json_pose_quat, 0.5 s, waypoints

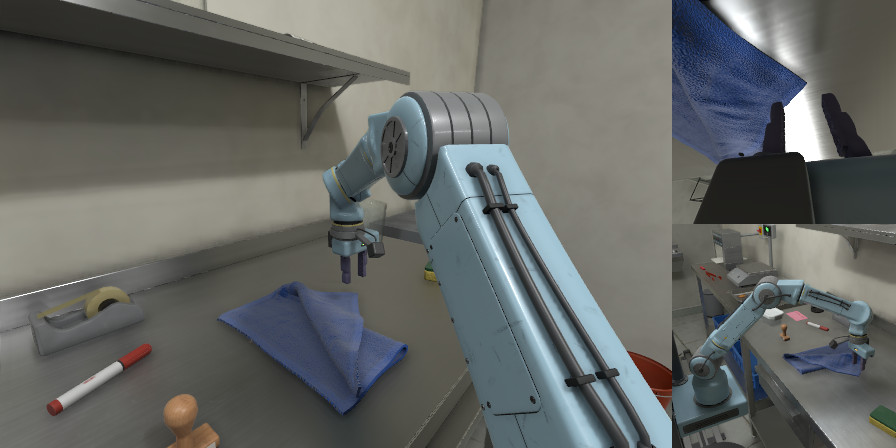R 556 -331 54, -1 -3 -100, -6 -100 3, 38. Camera 147 168 329, 65 -72 -24, -75 -67 1
{"arm": {"position": [0.556, -0.331, 0.054], "rotation": [0.014, 0.999, -0.032, -0.005], "gripper": 0.038}}

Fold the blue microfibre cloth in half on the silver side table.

{"arm": {"position": [0.558, -0.335, 0.017], "rotation": [-0.002, 0.999, -0.047, 0.001]}}
